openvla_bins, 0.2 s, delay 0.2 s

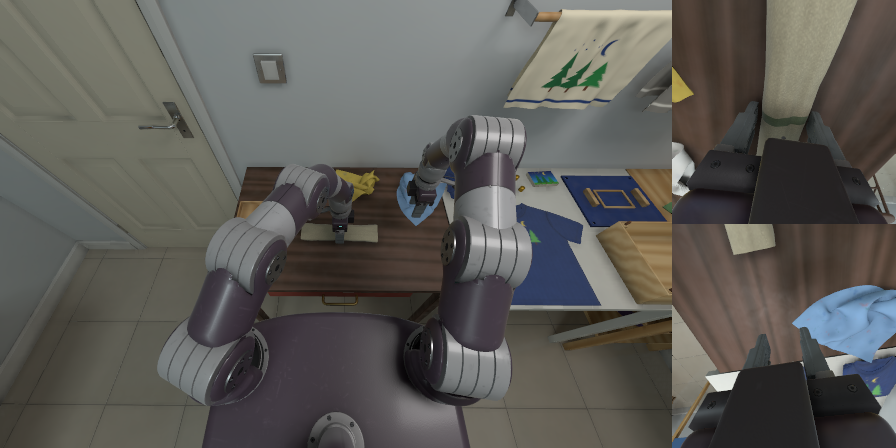R 260 -53 866, 0 54 84, 2 -84 54, 42. L 13 26 949, 0 54 84, -2 84 -53, 67. Base. Head 0 57. Camera 1616, 0 -54 -84

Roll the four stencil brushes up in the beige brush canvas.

128 128 128 128 128 128 114 128 128 129 128 128 128 183 128 128 128 128 128
